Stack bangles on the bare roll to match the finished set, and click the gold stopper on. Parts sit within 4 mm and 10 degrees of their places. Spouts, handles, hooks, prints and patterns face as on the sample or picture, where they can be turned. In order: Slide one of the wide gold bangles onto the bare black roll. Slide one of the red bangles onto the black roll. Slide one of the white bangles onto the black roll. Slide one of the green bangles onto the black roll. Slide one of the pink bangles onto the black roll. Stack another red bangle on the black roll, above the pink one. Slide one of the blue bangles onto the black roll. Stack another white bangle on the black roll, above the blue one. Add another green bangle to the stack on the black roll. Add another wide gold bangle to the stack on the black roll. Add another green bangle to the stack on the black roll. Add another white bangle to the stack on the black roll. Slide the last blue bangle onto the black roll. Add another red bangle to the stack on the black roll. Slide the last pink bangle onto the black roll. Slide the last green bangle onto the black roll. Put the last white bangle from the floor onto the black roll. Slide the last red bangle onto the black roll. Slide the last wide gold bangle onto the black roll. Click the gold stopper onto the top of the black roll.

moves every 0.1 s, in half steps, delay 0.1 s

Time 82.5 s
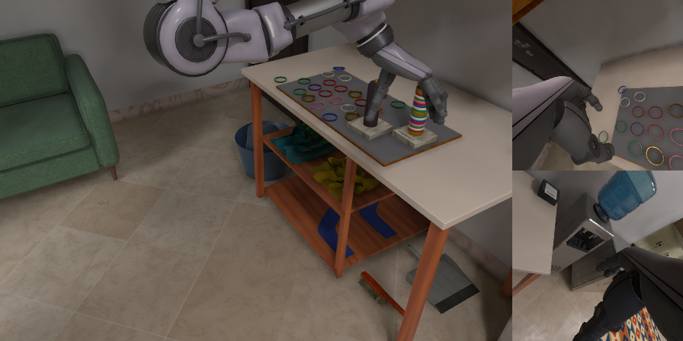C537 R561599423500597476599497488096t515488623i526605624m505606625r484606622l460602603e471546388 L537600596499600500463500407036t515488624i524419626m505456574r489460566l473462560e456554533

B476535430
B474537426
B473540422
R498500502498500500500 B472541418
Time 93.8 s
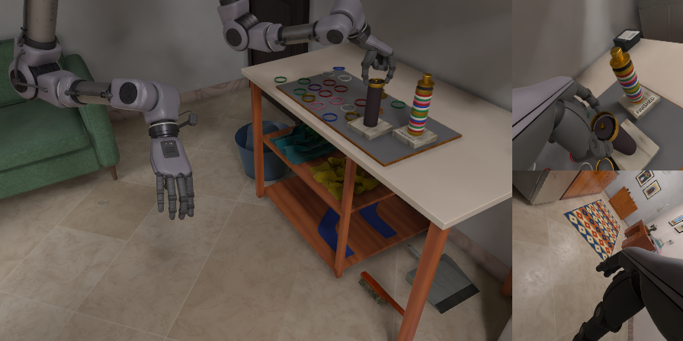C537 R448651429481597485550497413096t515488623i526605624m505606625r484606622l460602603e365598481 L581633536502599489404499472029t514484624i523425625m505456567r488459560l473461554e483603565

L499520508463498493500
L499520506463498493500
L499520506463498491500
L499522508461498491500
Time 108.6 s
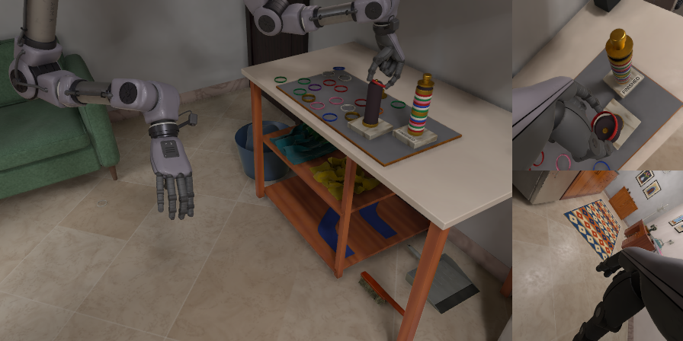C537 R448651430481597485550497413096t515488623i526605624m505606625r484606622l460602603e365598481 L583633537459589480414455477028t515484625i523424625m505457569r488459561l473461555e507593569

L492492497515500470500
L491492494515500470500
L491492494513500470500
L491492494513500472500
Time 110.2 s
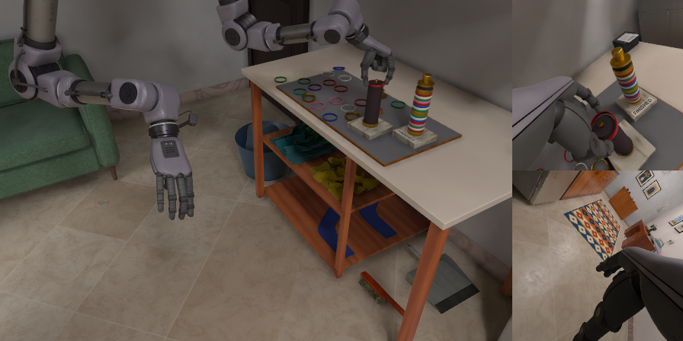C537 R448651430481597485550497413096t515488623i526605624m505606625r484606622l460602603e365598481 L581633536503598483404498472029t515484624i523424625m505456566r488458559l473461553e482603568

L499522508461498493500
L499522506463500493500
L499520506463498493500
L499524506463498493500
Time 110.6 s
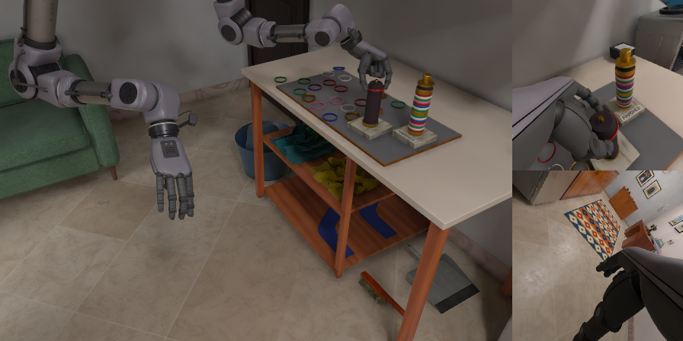C537 R448651430481597485550497413096t515488623i526605624m505606625r484606622l460602603e365598481 L581638537508590456404495473029t515484624i523424625m505455566r488458558l472460553e478604582

L499538504468498494500
L500550502475498494500
L498556502484498497500
L500556500
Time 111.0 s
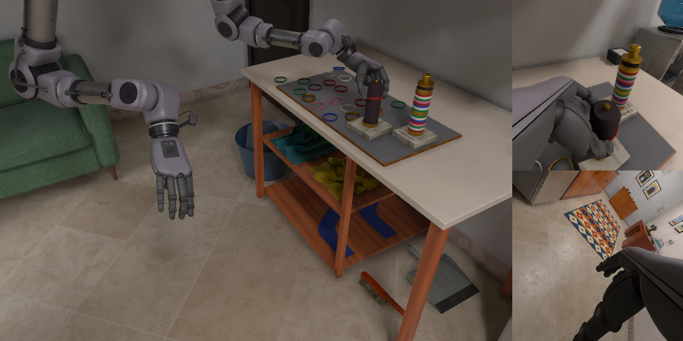C537 R448651430481597485550497413096t515488623i526605624m505606625r484606622l460602603e365598481 L581646537512578439404493472029t515484624i523425625m505455566r488458558l472460553e475603590

L502554498
L500554498
L500554500
L500550500
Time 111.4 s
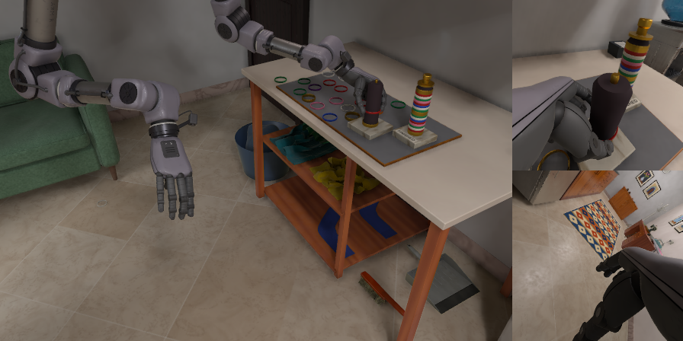C537 R448651430481597485550497413096t515488623i526605624m505606625r484606622l460602603e365598481 L581657537512577438404493472029t515484624i523425625m505455566r488458558l472460553e475604587

L500538500
L500520500
L500508500
hold
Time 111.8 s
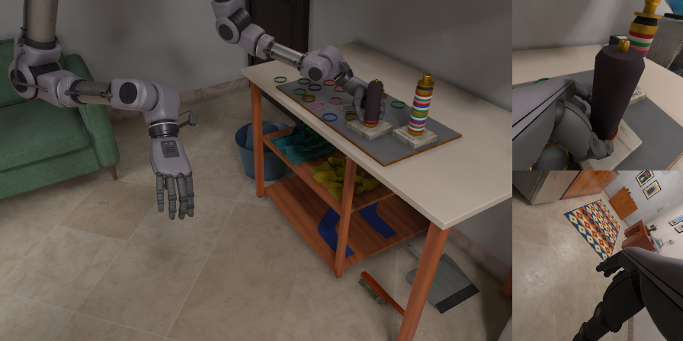C537 R448651430481597485550497413096t515488623i526605624m505606625r484606622l460602603e365598481 L581664537512577438404493472029t515484624i523425625m505455566r488458558l472460553e476604585

hold
hold
Lt500496500i500503500
L499500506500500498500t500501500i500501500
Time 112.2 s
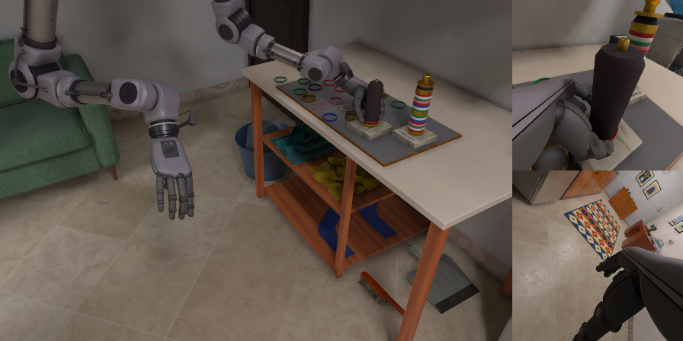C537 R448651430481597485550497413096t515488623i526605624m505606625r484606622l460602603e365598481 L581664537512577438404493472029t515484624i523425625m505455566r488458558l472460553e476604584

L492498523i500499500
L486496546502500500500t500501500
L483494576508502501500t500501500i500499500
L485492597512502502500t500504500i500496500m500501503r500501503l500501502
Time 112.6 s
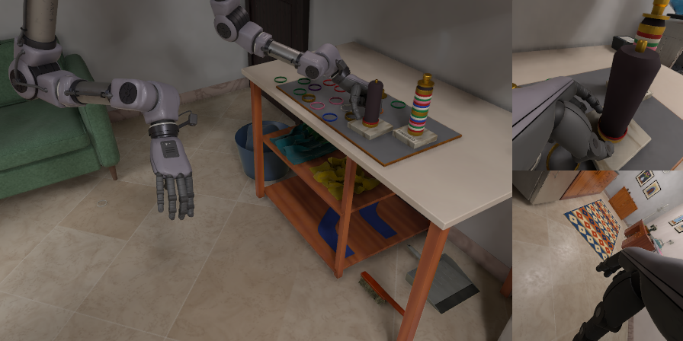C537 R448651429481597485550497413096t515488623i526605624m505606625r484606622l460602603e365598481 L579664543512578439404494472031t515485624i523424625m505455566r488458558l472460553e474603589

L491492606518502503500i501495500m500501505r500501505l500501504
L499494611522500504500m500500506r500501505l500501504
L503496612526500505500m500500505r500501504l500501504
L501496608526502505500r500501503
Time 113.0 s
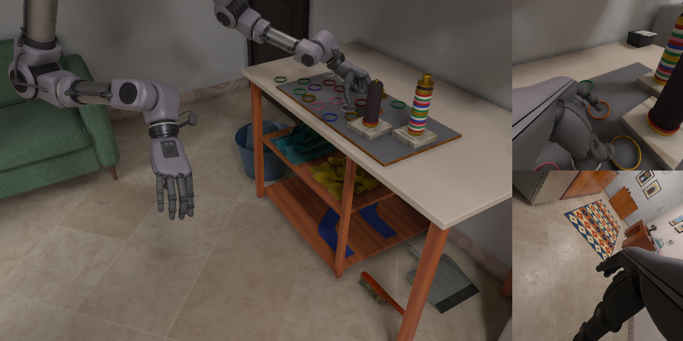C537 R448651430481597485550497413096t515488623i526605624m505606625r484606622l460602603e365598481 L577663566510586450404495472036t515489624i524419625m505456571r489459563l473462557e473598606

L501496610526502505500m500500502
L501498612526500505500m500500501
L501498610526500505500
L499498608526500505500
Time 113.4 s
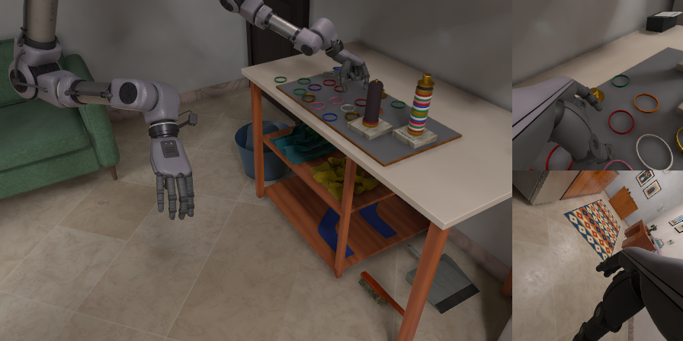C537 R448651430481597485550497413096t515488623i526605624m505606625r484606622l460602603e365598481 L577662590507594467404497472037t515489624i524419625m505456574r489460566l473462559e476590620

L501496610526500505500
L501498612526500505500
L502500606526500505500
L500504602526500505500
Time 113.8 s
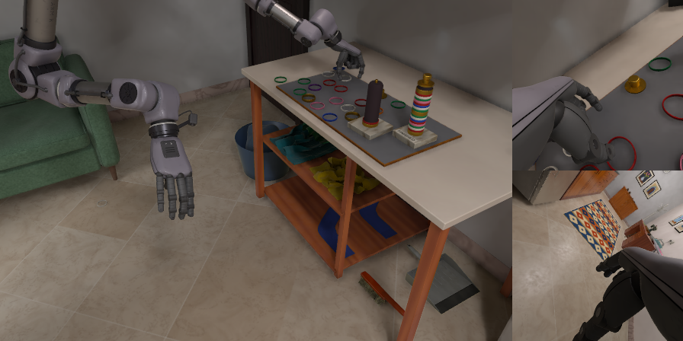C537 R448651430481597485550497413096t515488623i526605624m505606625r484606622l460602603e365598481 L577662614504599484404499472037t515489624i524419625m505456574r489460566l473462559e479581631

L500514581524500504500
L500520557520500503500
L499516528512500502500
hold
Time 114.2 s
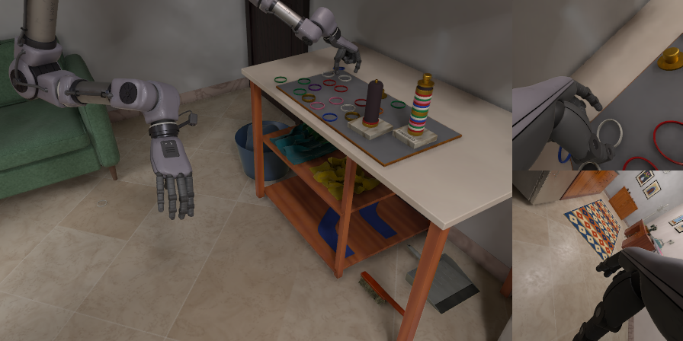C537 R448651430481597485550497413096t515488623i526605624m505606625r484606622l460602603e365598481 L577665630501600499404500472037t515489624i524419625m505456574r489460566l473462559e481579632

hold
hold
L500514500
L498528500
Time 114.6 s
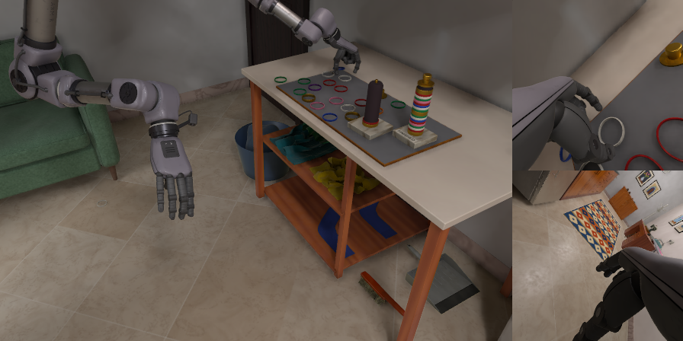C537 R448651430481597485550497413096t515488623i526605624m505606625r484606622l460602603e365598481 L577665631501600500404501472037t515489624i524419625m505456574r489460566l473462559e481579632

L496528499
L498518500
L500508502
L500504500
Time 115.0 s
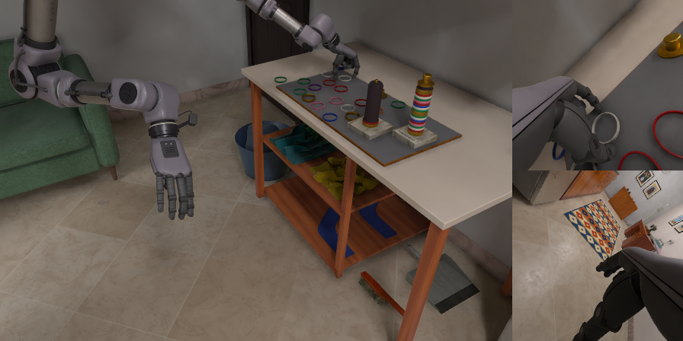C537 R448651430481597485550497413096t515488623i526605624m505606625r484606622l460602603e365598481 L577670631501600500404501473038t515490624i524419625m505456574r489460566l473462559e481583628

hold
Lt499498500
Li500502500
L498502500t500495500i500505500
Lt500492500i499509500
Lt500489500i499507500
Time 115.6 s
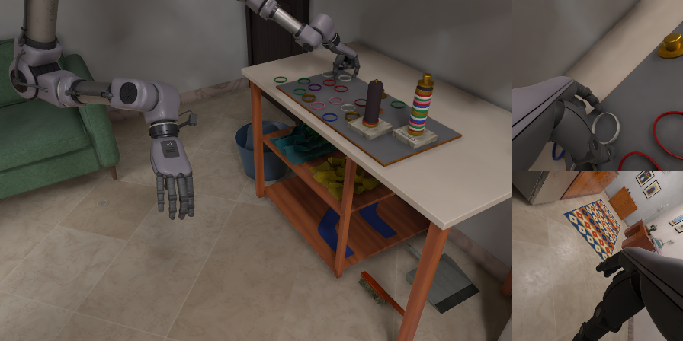C537 R448651430481597485550497413096t515488623i526605624m505606625r484606622l460602603e365598481 L577670631500600500404500472036t515490624i523421625m505456574r489460566l473462559e481583628

L500502500t500489500
Lt500490500i499505500
Lt501497500m500500499r500500499
Lt501497499m500500497r500500498l500500498
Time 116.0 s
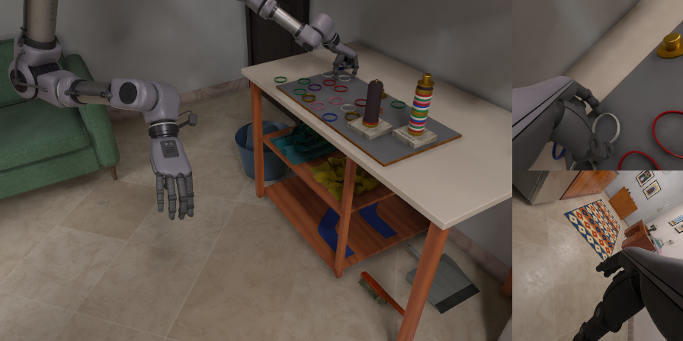C537 R448651430481597485550497413096t515488623i526605624m505606625r484606622l460602603e365598481 L577670630500600500404500472030t515487625i523426626m505456574r489460566l473462559e481582628

L500498500t501495499i500505499r500500497
L499480496t501494499m500500497r500500497l500500497
L500460486m500500497
L503450458t500495500i500505499r500499498l500499498
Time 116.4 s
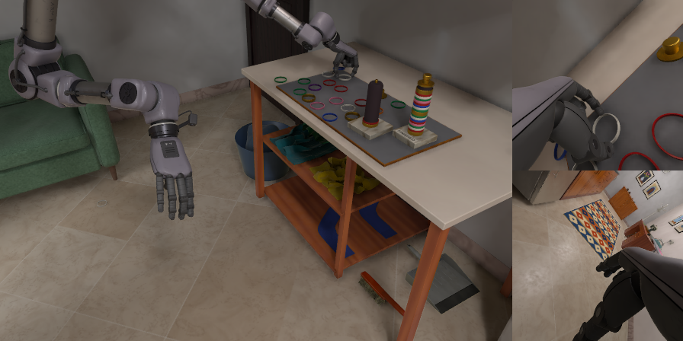C537 R448651429481597485550497413096t515488623i526605624m505606625r484606622l460602603e365598481 L577667630501600500404501472029t515486624i523428626m505456571r489460562l473462557e481582629

L505448424
L508448400
L506448395
L506450399
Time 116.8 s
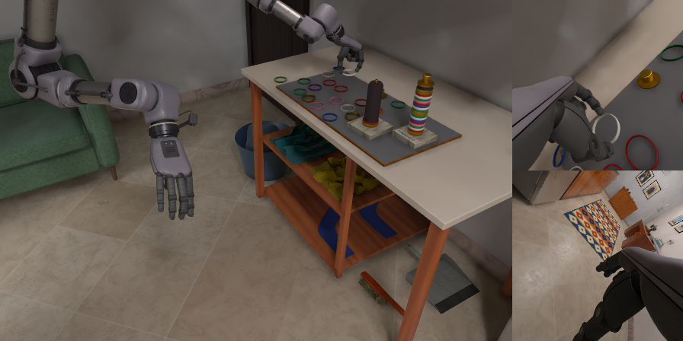C537 R448651429481597485550497413096t515488623i526605624m505606625r484606622l460602603e365598481 L578656614501600500404501472029t514486624i523428625m505456569r489459561l473461555e480580631

L506448399
L508448398
L508450400
L508450398
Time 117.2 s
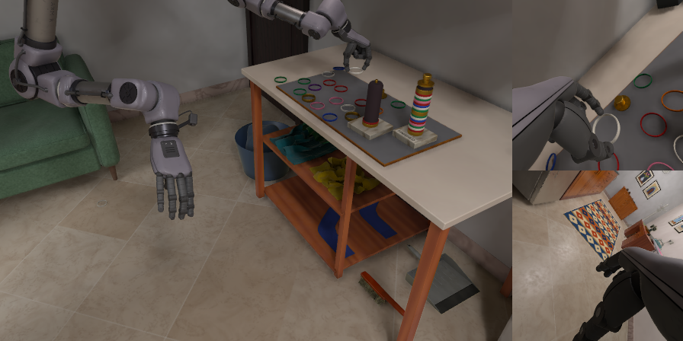C537 R448651430481597485550497413096t515488623i526605624m505606625r484606622l460602603e365598481 L579645593501600500404501472029t514486624i523428625m505456569r489459561l473461555e481587623

L506450397
L506448397
L508450400
L508452398
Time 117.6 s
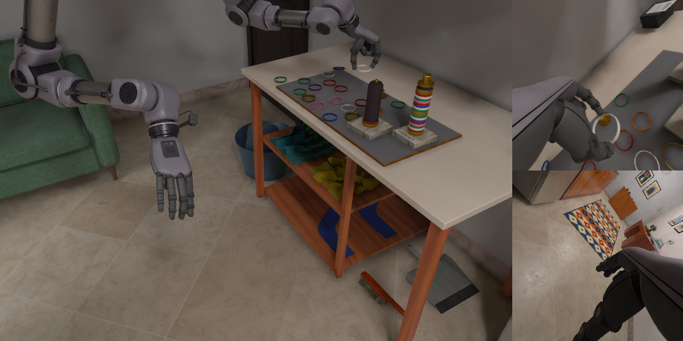C537 R448651430481597485550497413096t515488623i526605624m505606625r484606622l460602603e365598481 L580634571501600500404501472029t514486624i523428625m505456569r489459561l473461555e483597605

L508456400
L506466395
L507478394
L506492406
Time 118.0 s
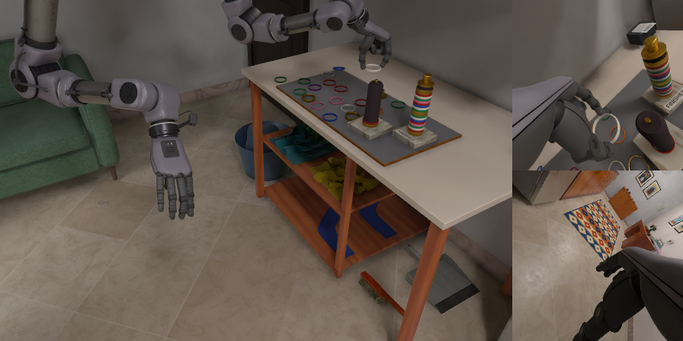C537 R448651430481597485550497413096t515488623i526605624m505606625r484606622l460602603e365598481 L582626550501600500404501472029t514486624i523428625m505456569r489459561l473461555e486602578

L505502424
L503518460
L502528488
L500528502
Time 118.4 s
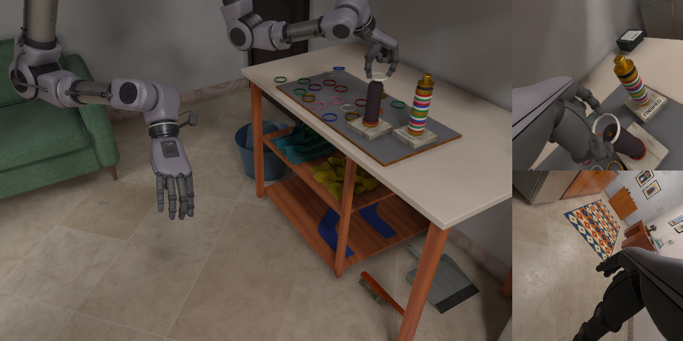C537 R448651429481597485550497413096t515488623i526605624m505606625r484606622l460602603e365598481 L583627536501600500404501472029t514486624i523428625m505456569r489459561l473461555e487602561

L500520502
L500512500
hold
Lt501496500i500503500
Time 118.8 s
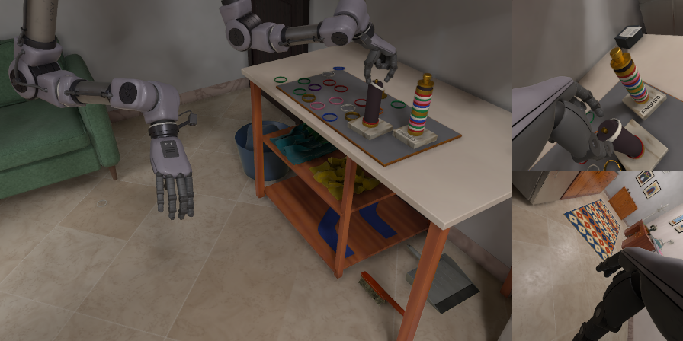C537 R448651430481597485550497413096t515488623i526605624m505606625r484606622l460602603e365598481 L583631537500600500404500472025t514484624i522432625m505456569r489459561l473461555e486602561

hold
Li500501500
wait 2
L500498500
L500494500500500502500t501499500i501495501m500500501r500500501l500501501
L500492500497500508500t500503500i501488501m500500504r500501504l500501503
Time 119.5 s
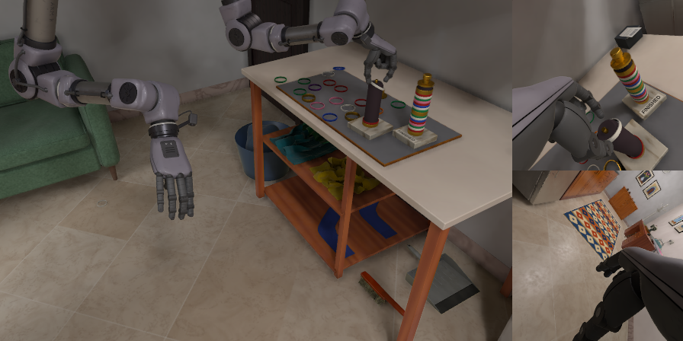C537 R448651430481597485550497413096t515488623i526605624m505606625r484606622l460602603e365598481 L582631537500600500404500472024t515484625i522434625m505456569r489459561l473461555e486602561

L504492503493500515500t500507500i501485501m500500505r500501505l500501504
L507494505490500525500
L510498504488500532500m500500502l500500502
L511500504486500534500i500498500
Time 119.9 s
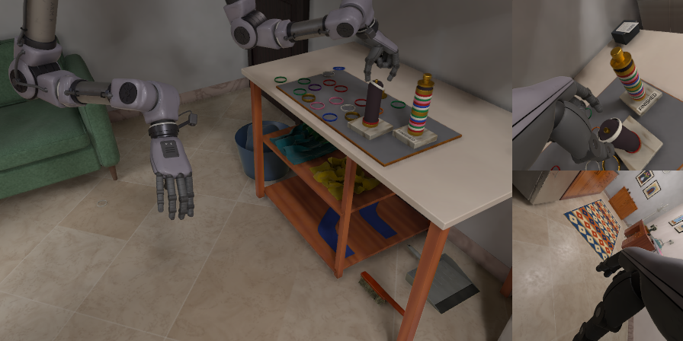C537 R448651430481597485550497413096t515488623i526605624m505606625r484606622l460602603e365598481 L583630537490599496404489473035t515488625i524420626m505456573r489460566l473462559e491600563

L511504504486500534500
L511508506486500536500
L511508504486500536500
L511510504486500534500
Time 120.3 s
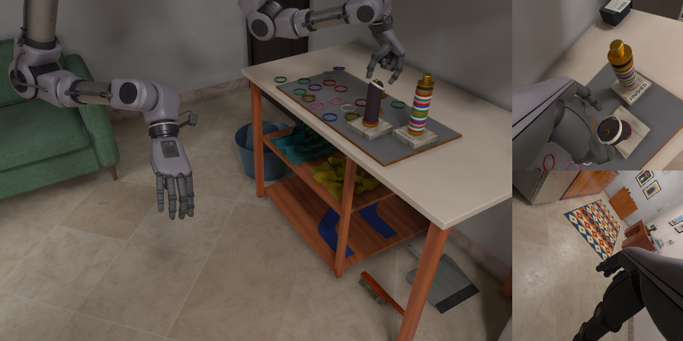C537 R448651430481597485550497413096t515488623i526605624m505606625r484606622l460602603e365598481 L584631537465593486411463475038t515490625i524418626m505456574r489460566l473462560e504595566

L509510506486500532500
L503508505492500521500
L502502502
hold
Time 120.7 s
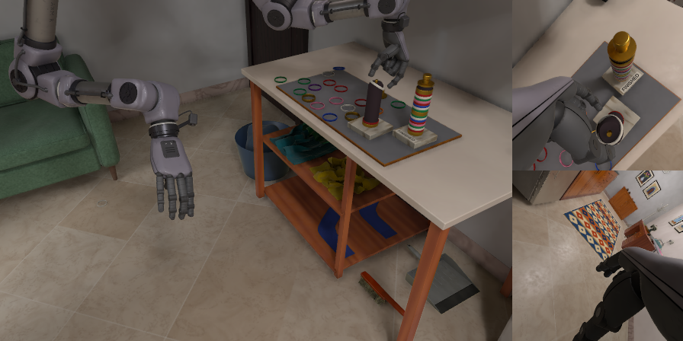C537 R448651430481597485550497413096t515488623i526605624m505606625r484606622l460602603e365598481 L585632538446581478421442479038t515490625i524418626m505456574r489460566l473462560e513589568

hold
L495506495502500498500
L489514492505500497500
L487516492504500499500
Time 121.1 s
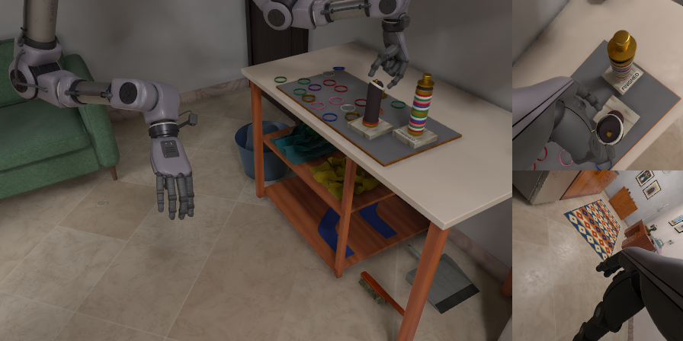C537 R448651430481597485550497413096t515488623i526605624m505606625r484606622l460602603e365598481 L585632538446582479421442479038t515490625i524418626m505456574r489460566l473462560e513589567

L490512496
hold
L500502500
hold
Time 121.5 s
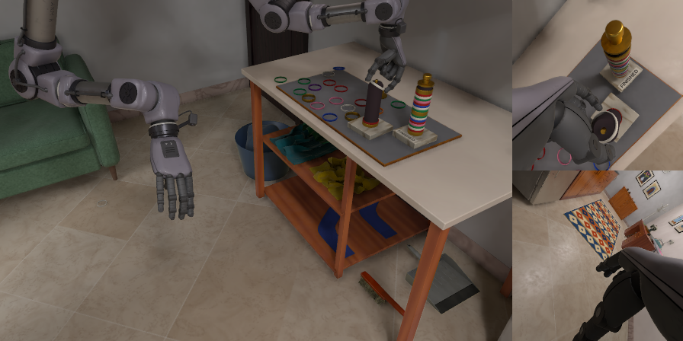C537 R448651430481597485550497413096t515488623i526605624m505606625r484606622l460602603e365598481 L583635537447582481421443478038t515490625i524418626m505456574r489460566l473462560e511590566

hold
Lt500498500i500501500
Lt500495500i499505500
Lt500492500i499508500
Lt500490500i499510500
Lt500492500i499505500
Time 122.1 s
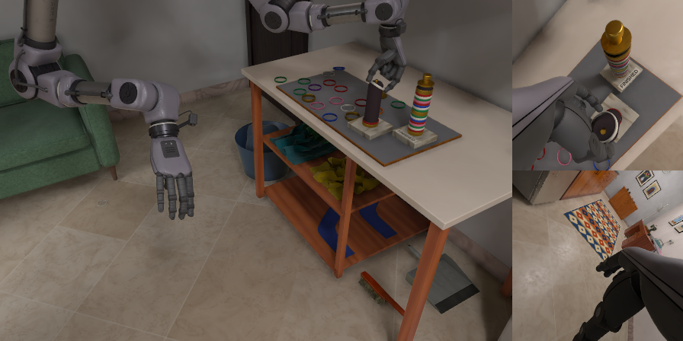C537 R448651430481597485550497413096t515488623i526605624m505606625r484606622l460602603e365598481 L583635537447582480421443478032t515486625i523422626m505456574r489460566l473462560e511590566

Lt501500499i500503499
Lt501499499i500505499m500500498r500500498l500500498
L500500500502502498500m500500497r500500497
L498496500506502487500t500495500i499506500m500500497l500500497
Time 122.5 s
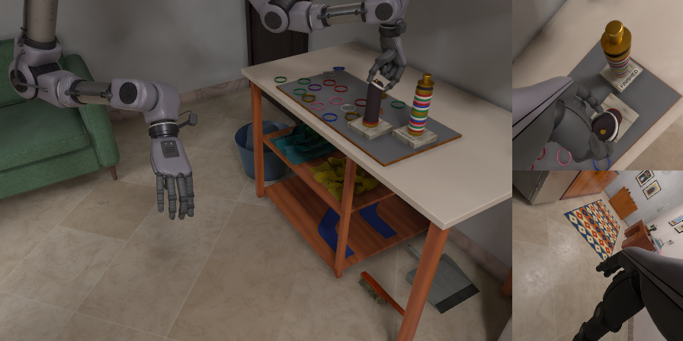C537 R448651430481597485550497413096t515488623i526605624m505606625r484606622l460602603e365598481 L583635537447582480421443478030t515485624i523425626m505456574r489460566l473462559e511590566

L494490499508500475500t500494500m500500497r500500497
L490488498509500469500
L492490499511500470500t501495500i500505499m500500498r500499498l500499498
L494492497511500470500
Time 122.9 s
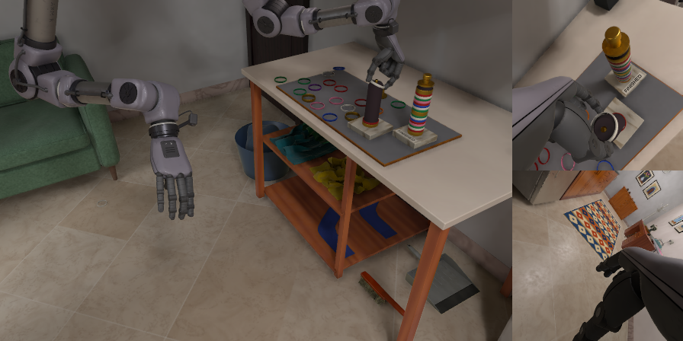C537 R448651430481597485550497413096t515488623i526605624m505606625r484606622l460602603e365598481 L582633537459590485413457476029t514485624i523425626m505456570r489460562l473462556e505594566

L492492497511500470500
L490492496511500470500
L490492496509500469500
L490494496509500469500
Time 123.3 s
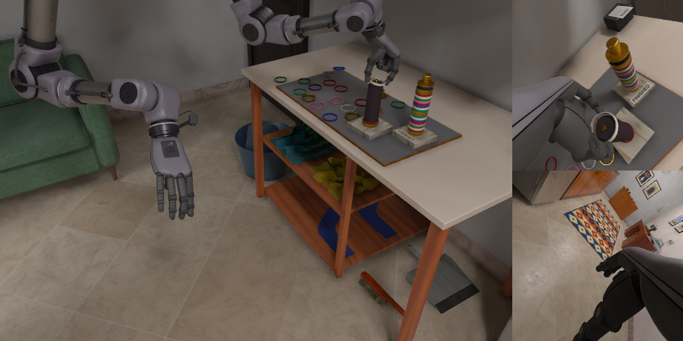C537 R448651430481597485550497413096t515488623i526605624m505606625r484606622l460602603e365598481 L582632537481598494406480473029t515485625i523426626m505456569r489459561l473461555e494599563

L490494498511500471500
L494496499507500481500
hold
L502500498500500498500
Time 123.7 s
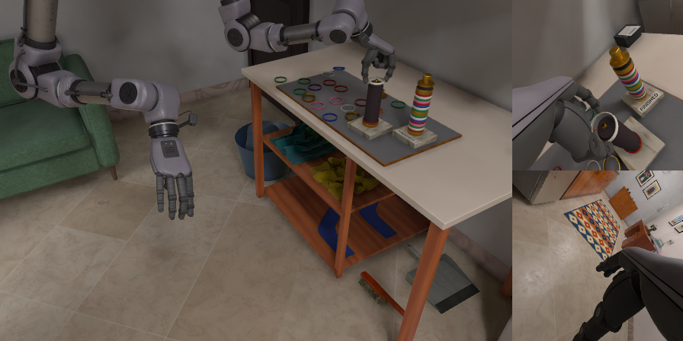C537 R448651430481597485550497413096t515488623i526605624m505606625r484606622l460602603e365598481 L580631536500600500404500472029t515485625i523426626m505456569r489459561l473461555e484602561

hold
hold
hold
hold
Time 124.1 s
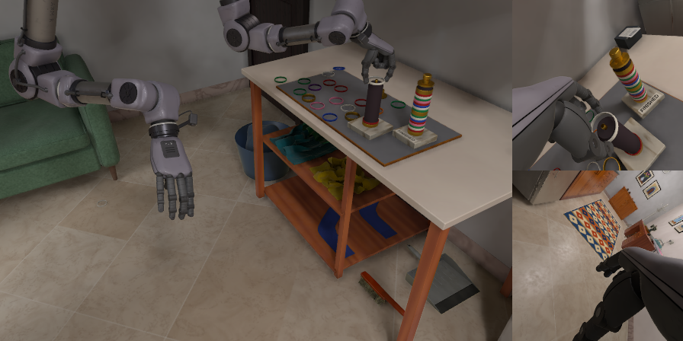C537 R448651430481597485550497413096t515488623i526605624m505606625r484606622l460602603e365598481 L581631536501600500404501472029t515485625i523426626m505456569r489459561l473461555e484602561

L502502502496500499500t501492499i500506499m500500499r500500499
L501506504490500498500m500500498l500500499
L501512506478500496500i500507499r500499498
L501518506468500494500m500499498l500499498
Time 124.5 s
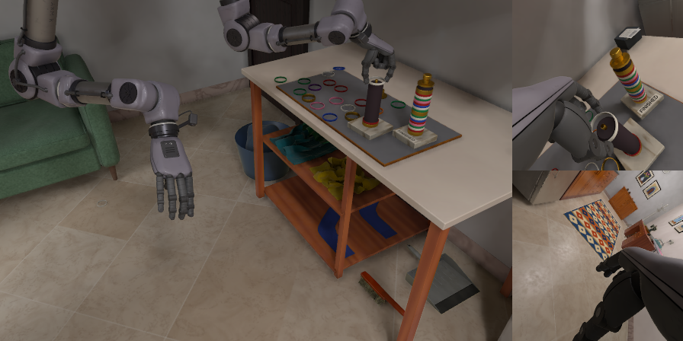C537 R448651429481597485550497413096t515488623i526605624m505606625r484606622l460602603e365598481 L581631536501600497404500472029t515485624i523426626m505456568r488459560l473461555e484603563

L499522508463500493500
L499522508463498493500
L499522508461498493500
L499520506461498493500
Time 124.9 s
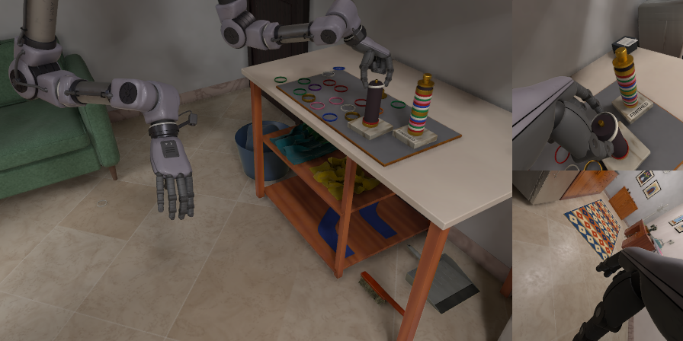C537 R448651430481597485550497413096t515488623i526605624m505606625r484606622l460602603e365598481 L581635537505596473404497472029t515485624i523426626m505455566r488458559l472460553e481604575

L499522508461498493500
L499524506463498493500
L499536504468498494500
L499548504474498495500
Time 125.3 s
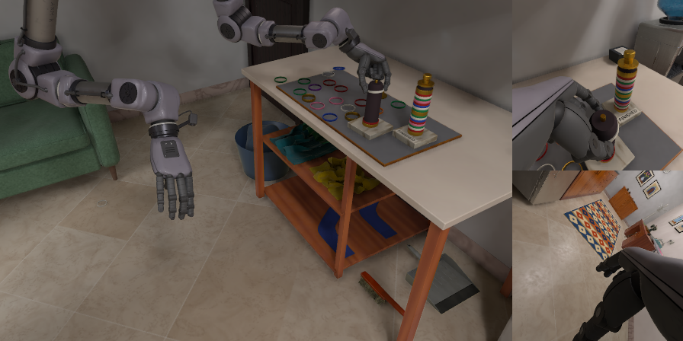C537 R448651430481597485550497413096t515488623i526605624m505606625r484606622l460602603e365598481 L581639537510585448404494472029t515485624i523426626m505455566r488458559l472460553e477603588

L499554504
L500550502494500497500
L500550500
L500552502500500500500
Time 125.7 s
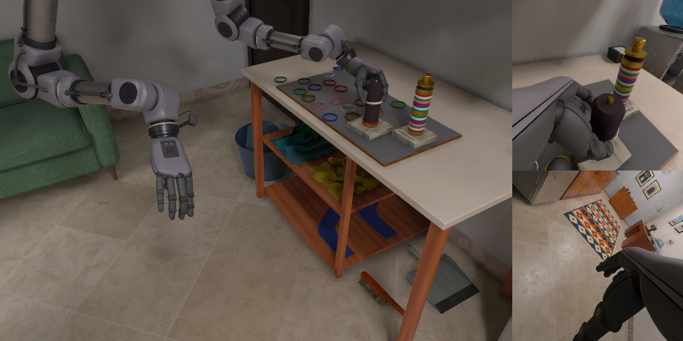C537 R448651429481597485550497413096t515488623i526605624m505606625r484606622l460602603e365598481 L581649537512577438404493472029t515485624i523426626m505455566r488458559l472460553e475603590

L500552500
L500548500
L500536502
L500522502
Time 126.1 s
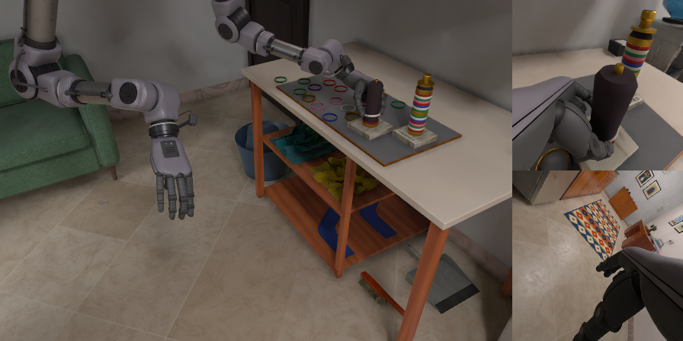C537 R448651430481597485550497413096t515488623i526605624m505606625r484606622l460602603e365598481 L581660537512577438404493473029t515485624i523426626m505455566r488458559l472460553e476604586

hold
L500502500
hold
hold
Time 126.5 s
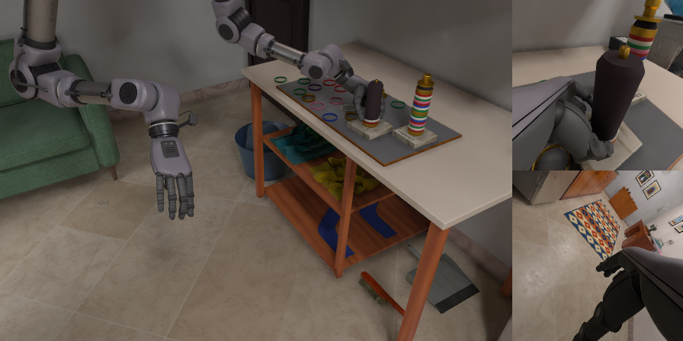C537 R448651430481597485550497413096t515488623i526605624m505606625r484606622l460602603e365598481 L581663537512577438404493472029t515485624i523426626m505455566r488458559l472460553e476604585

Lt500495499i500505499
L499500504t500498500i500502500
L493498519t500501500i500499500
L491494541502500500500
L503492563510504502500t500501500i500499500
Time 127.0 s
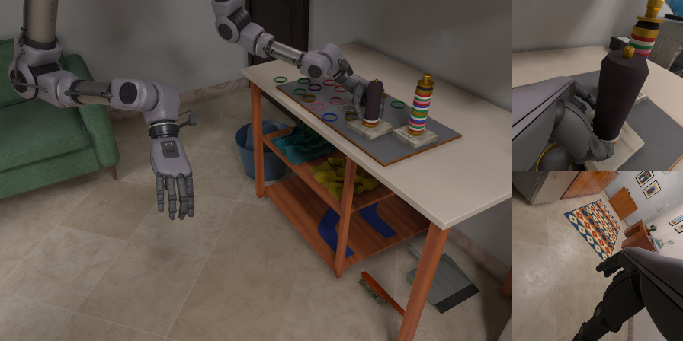C537 R448651429481597485550497413096t515488623i526605624m505606625r484606622l460602603e365598481 L580663539512577438404493472031t515486624i523425626m505455566r488458559l472460553e476604587

L525492576520508503500t500502500i500496500m500500502r500501502l500501502
L553492568530510503500t500505500i500493500m500501505r500501504l500501504
L567494557534512504500t500503500m500500505r500501505l500501504
L573496549536512504500t500501500m500501505r500501505l500501504
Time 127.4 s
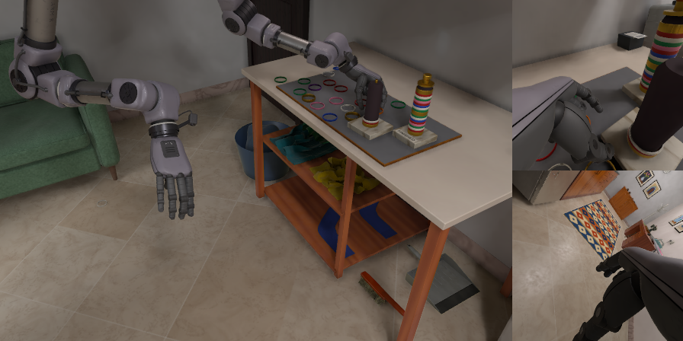C537 R448651430481597485550497413096t515488623i526605624m505606625r484606622l460602603e365598481 L587662554507587451403495477036t515489624i523420626m505456569r489459561l473461555e481601595

L571498549536512504500m500500504l500501503
L571500549538512503500
L569500547536512502500r500500501
L565504544536510500500
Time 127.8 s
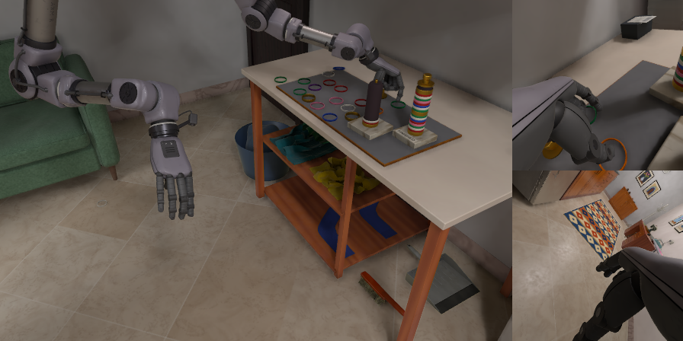C537 R448651430481597485550497413096t515488623i526605624m505606625r484606622l460602603e365598481 L601662565501597474401497485037t515489624i524418626m505456574r489460565l473462559e496596591

L558508539535510500500
L542514528529508499500
L526518515522506500500
L509514506514504498500
